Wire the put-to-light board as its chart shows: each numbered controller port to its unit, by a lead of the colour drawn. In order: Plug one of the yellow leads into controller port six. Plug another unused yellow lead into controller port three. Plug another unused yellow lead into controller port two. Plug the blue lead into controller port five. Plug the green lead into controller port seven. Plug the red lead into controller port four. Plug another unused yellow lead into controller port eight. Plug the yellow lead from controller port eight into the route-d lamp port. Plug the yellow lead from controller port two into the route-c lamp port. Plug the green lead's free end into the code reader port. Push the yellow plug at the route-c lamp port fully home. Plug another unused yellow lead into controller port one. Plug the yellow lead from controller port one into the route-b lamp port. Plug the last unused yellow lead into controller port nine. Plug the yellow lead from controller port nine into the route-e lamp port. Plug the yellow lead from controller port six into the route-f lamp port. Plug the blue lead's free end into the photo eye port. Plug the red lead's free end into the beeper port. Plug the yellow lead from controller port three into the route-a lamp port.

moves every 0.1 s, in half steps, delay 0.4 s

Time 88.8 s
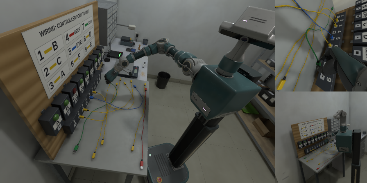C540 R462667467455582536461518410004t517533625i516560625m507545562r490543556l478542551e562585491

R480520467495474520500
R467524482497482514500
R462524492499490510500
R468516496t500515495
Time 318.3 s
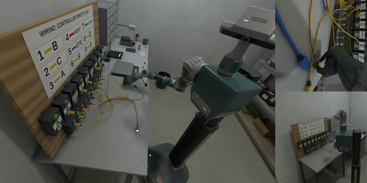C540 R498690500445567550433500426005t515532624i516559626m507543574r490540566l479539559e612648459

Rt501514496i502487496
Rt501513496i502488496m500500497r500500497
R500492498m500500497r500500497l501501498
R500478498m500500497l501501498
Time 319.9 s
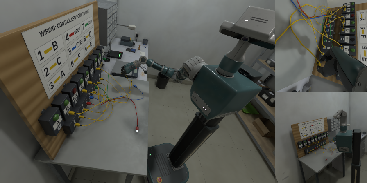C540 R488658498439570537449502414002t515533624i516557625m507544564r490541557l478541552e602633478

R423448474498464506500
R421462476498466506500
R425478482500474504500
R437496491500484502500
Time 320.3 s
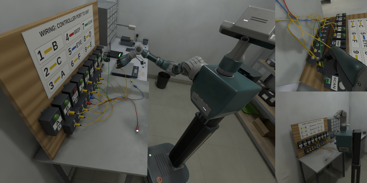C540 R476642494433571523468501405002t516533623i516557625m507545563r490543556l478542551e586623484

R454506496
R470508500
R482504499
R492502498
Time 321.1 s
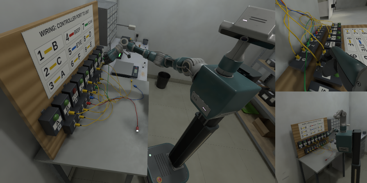C540 R452637489428569506491499400002t516533623i516557625m507545563r490543556l478542551e563612484

hold
hold
hold
hold
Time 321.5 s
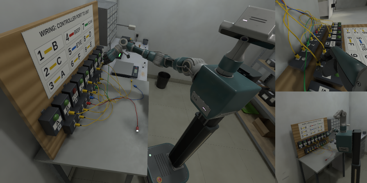C540 R452638489428569506491499400002t516533623i516557625m507545563r490543556l478542551e562612484

R506498498
hold
R506498498
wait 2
R498496498
R492496500e486488499
R488496501
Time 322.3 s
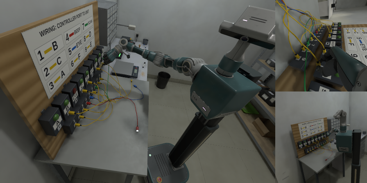C540 R452638489428569506491499400002t516533623i516557625m507545563r490543556l478542551e562612484

R490496501
R492496498
R496496498
R498498500
R498498500
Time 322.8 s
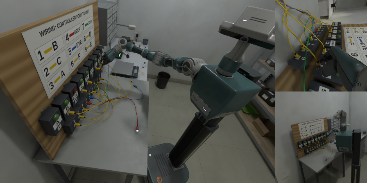C540 R449638489428569506491499400002t516533623i516557625m507545563r490543556l478542551e560610484

hold
hold
hold
hold
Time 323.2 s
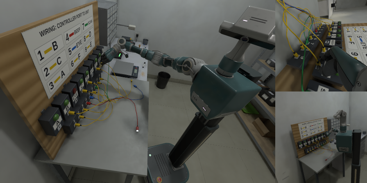C540 R448637489428569506491499400002t516534623i517557625m507545563r490543556l478542551e558610483

hold
R498498500t502514496i502485494
Rt503520493i503479491
R496500502i504479490
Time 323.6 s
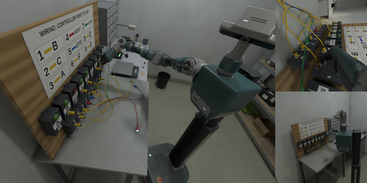C540 R448637489428569506491499400002t516534623i517557625m507545563r490543556l478542551e558610483

R496500502t502522492i503477490
R496500500t502521492
Rt502522492i504478491
hold
hold
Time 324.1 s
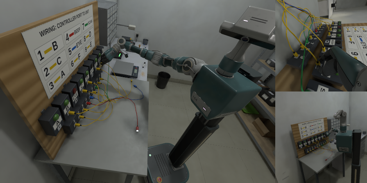C540 R448637489428569506491499400002t517534624i516557625m507545563r490543556l478542551e557609483

hold
R496500500t502525490i504473487
R494500500t503528487i505470484
R492500500
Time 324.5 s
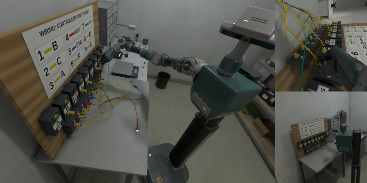C540 R447637489428569506491499400002t517534624i517557626m507545563r490543556l478542551e557609482

R490500503
hold
hold
hold
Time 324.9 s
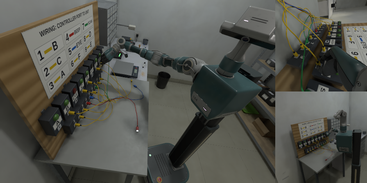C540 R447637489428569506491499400001t517535624i516557625m507545563r490543556l478542551e556609482

R490502503
Rt500527488l500500499
R488504505
R488504505
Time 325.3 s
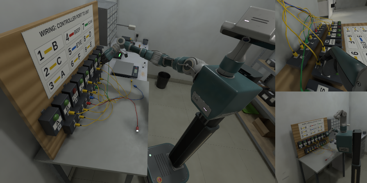C540 R447637489428569505492499400001t518535623i516557625m507545563r490543556l478542551e556609482

R488504505t501528487
hold
hold
R496500500t500515495i503484494
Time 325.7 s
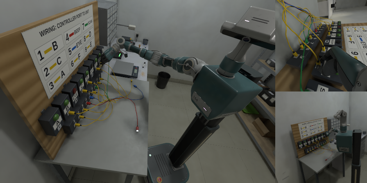C540 R447637489428569505492499400001t518535623i516557625m507545563r490543556l478542551e555609482

R504498498500500500500t500499500i500499500
R504498498i500501500
Rt500499500i499501500
R510500495500500506500t500499500i500501500
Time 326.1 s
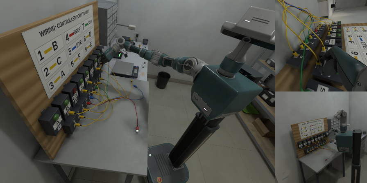C540 R447637489428569505492499400001t518535623i516558625m507545563r490543556l478542551e554609481

R522502493503500512500t500498500i500502500
R528504493503500516500t500497499i500502499
R528504495503500516500
R526506495501500516500t499499500i499502500m500500502r500499502l500499501e536524504
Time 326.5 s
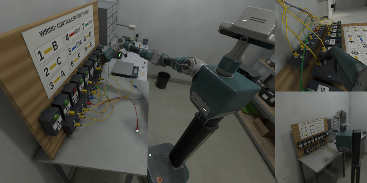C540 R447637489427568505492499400005t518533624i515560626m507545563r490543556l478542551e557610482

R524506497501500514500t498500501m500499505r501496504l501498505
R518502499m500499504r500499505l501499504
R510498499500500504500t498500501m499499507r500499503l501498504
Rr500501505l501499504
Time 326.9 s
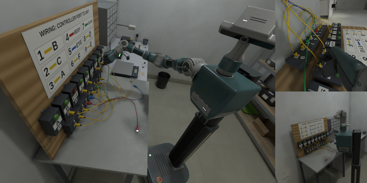C540 R451638489420560506492499400008t518530623i516562625m507545563r490543556l478541551e566615484

Rm500501504l501499504
Rt499502500i500496500m500501504r500499505l500500504
R502498496t500505500i501494500r500499503
R502500494i501494500
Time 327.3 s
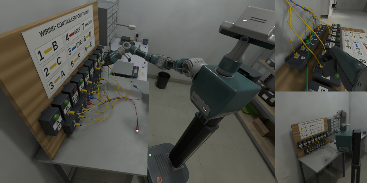C540 R453639489418557506492499400008t516530624i515564626m506543570r490541561l479539556e569617484

Rt500504500
Rt500503499i501495498
Rt501511496i502487495m500500498r500501498l501501498
R502498498t501519493i503481492m500500497r500500497l501500497
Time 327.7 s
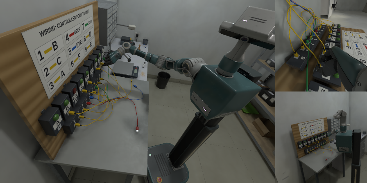C540 R453639489418557506492499400002t515534624i516559626m506544574r490540566l478539560e569617484

R500496500t503525490i505476489
R498494500t503526488i505475487m500500497r500500497l501500497
R494494502t503525489i505476488m500500497r500500497
R492496502t502521491i504479490m500500497l501501498
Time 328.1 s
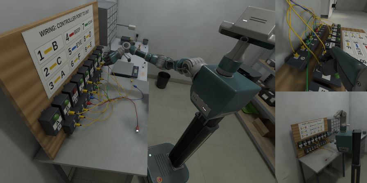C540 R453639488418557506492499400000t516537623i516554624m506544573r490541565l479539558e569617484

Rt501517493i503482492m500500497r500500497l500500498
R492498500t500514495i502486494m500500497l500500498
Rt500511497i501489496m500500497r500500497l500500498
Rt499508498i499491497m500500497r500501497l500501498
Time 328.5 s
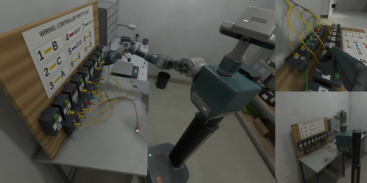C540 R453638489418557506492499400000t516538623i517553625m506544569r490540561l479540555e568616484

Rt500507498i501493498m500500497
Rt500506498i501494498m500501498l500501499
Rt500507498m500501500r499502500l500501500
R490496499t501517494i503485494m500500502r499501501l500500501
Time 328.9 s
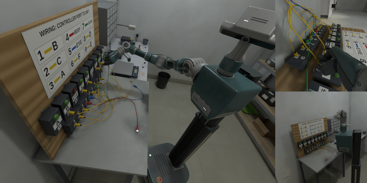C540 R453639489418557506492499400000t516536624i517553625m506544566r491540558l479540553e567616484

R486496497t502526489i504476488m500499501
R484496497t502529487i504474486m500500499r500501500l500500499
R482496497i503474486r500501499
Rr500501498
Rm500500499l500501499
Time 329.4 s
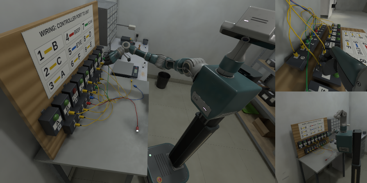C540 R452638489418557506492499400000t517536624i519552625m506545565r490542558l478541553e567616484

R488498499
hold
hold
R496498498t502525489i504478488l500499501
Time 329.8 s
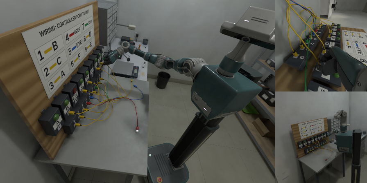C540 R452638489418557506492499400000t517537624i517552625m506545563r490543556l478542551e566616484

R502500498500500500500t500511496i501493496m500499504r500499504l501498502
R502500498t499494500i499511500m500497507r500498508l501499505
Rt498488500i498517501m500499506r500499506l501499505
Rt499486500i498519501r500499503l500499504
R504494496t499487501i499511501m500500502r500500502l500500502
R514482495t500496500i500503500m500500502r500500502l500500502
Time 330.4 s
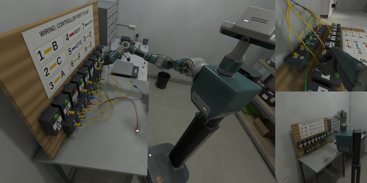C540 R452638489418557506492499400000t516536624i517552624m506545564r490543557l478541552e566616484

R528468497i500499500m500500502r500500502
R546460496500502500500t500502500m500500502
R562464495500504500500t500502500m500500502r500499501l500500501
R580492494502508498500m500500502r500499501
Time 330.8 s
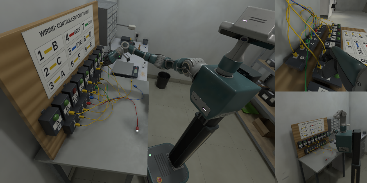C540 R451638488419558506493499400020t515522624i515571625m506543570r490541564l478540557e567616484

R592524497502514496500e590544491
R598546499502516496500m500501501l501499501e599550483
R598552499502518498500e599548475
R594554499502518498500
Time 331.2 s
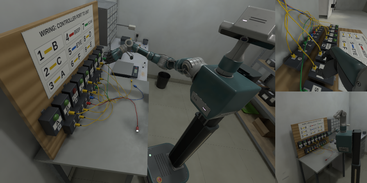C540 R461631488419558508490499400018t515523624i515570625m506543573r490541565l478540558e578619486

R592556497502518496500
R590560497500520496500
R588562497500524496500
R586564499498528496500
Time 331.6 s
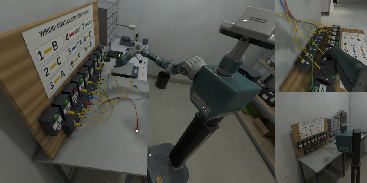C540 R481640489421559518478501402018t515524624i515570625m507544574r490540566l479539560e599629481

R584564498496530496500
R582566498494532496500
R580566498494532496500
R576564498496528496500
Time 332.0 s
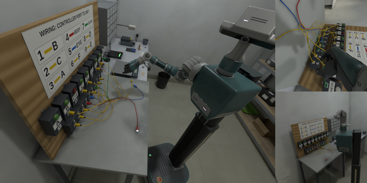C540 R499653489427561530463502407018t515524624i515570625m507544574r490540566l479539560e618636470

R570558498496526496500
R554552497498522498500
R538544498498516498500
R518534497500510498500
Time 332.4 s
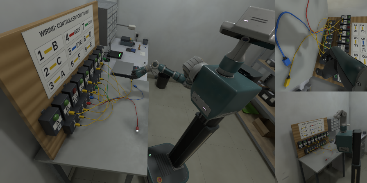C540 R517667490437564543444500417018t515524624i515570625m507544574r490540566l479539560e634641455

R504526498500506498500
R498518498500504498500
R498510498
R500504498
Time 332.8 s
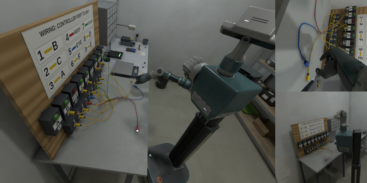C540 R528677490444566550433499426018t515524624i515570625m507544574r490540566l479539560e640643446

R500502498
R500502498
R498500498500502500500
hold
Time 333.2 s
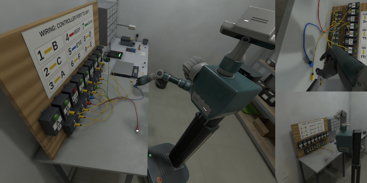C540 R528680490446567551431500427018t515524624i515570625m507544574r490540566l479539560e639644445

hold
hold
R500500498
hold
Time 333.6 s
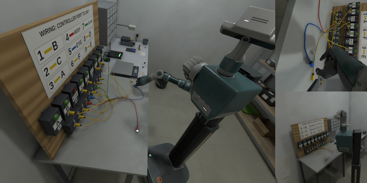C540 R528681490446567551431500428018t515524624i515570625m507544574r490540566l479539560e639644444

R496502498
hold
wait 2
R492508502
R484520509500502500500
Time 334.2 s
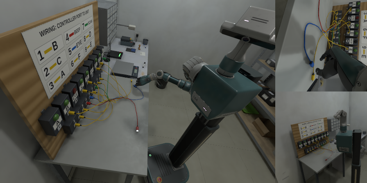C540 R527681490446567551431500428018t515524624i515570625m507544574r490540566l479539560e639644444

R479530513
R481532511500504500500
R488526505e486504509
R496520500e499496512
R500514498e505490516
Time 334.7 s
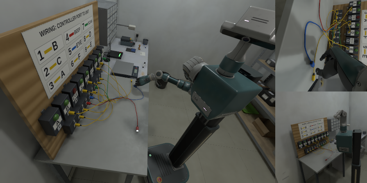C540 R525684492447567552430500429018t515524624i515570625m507544574r490540566l479539560e636646445

R502510498e503490516
R500504498e503492512
R500502498e498498506
R500502498
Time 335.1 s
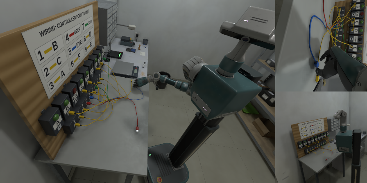C540 R523689493447567552429499430018t515524624i515570625m507544574r490540566l479539560e635646447

hold
hold
hold
Rt500504500i500496500
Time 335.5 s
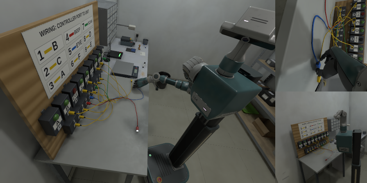C540 R523690493447567552429500429018t515524624i515570625m507544574r490540566l479539560e636645448

hold
Rt500504500i500496500
Rt500504500i500496500
Ri500496500
Rt500503500i500496500
Rt500503500i500496500
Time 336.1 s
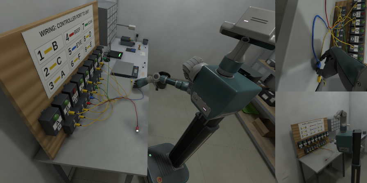C540 R524690493447567552429499430012t515527624i515566625m507544574r490540566l479539560e635645448

Rt500504500i500495500
Rt500504500
Rt500502499i500497499
Rt500507498i501492497m500500498r500501498l500500498
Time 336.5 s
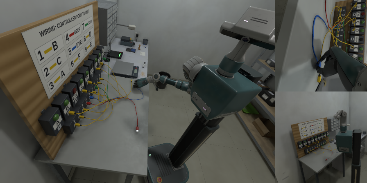C540 R524690493447567552429499430007t515531624i516562626m507544574r490540566l479539560e635645448

Rt501512496i502487495m500500497r500500497
Rt501514496l501500497
Rt501515496i502487496m500500497r500500497l501501497
R500490498m500500497r500500497
R500476498m500500497r500500497l501500498
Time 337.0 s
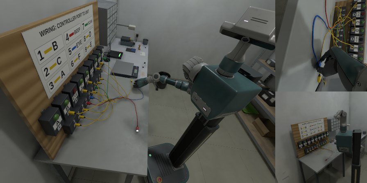C540 R524690493447567552429499430005t515532624i516560625m507544573r490540565l479539559e636645448

R495460490500498500500m500500497r500500497l500500498
R487450477500496500500
R474444457500492498500t502513496m500500497r500501497l500500498
R463446438500488498500
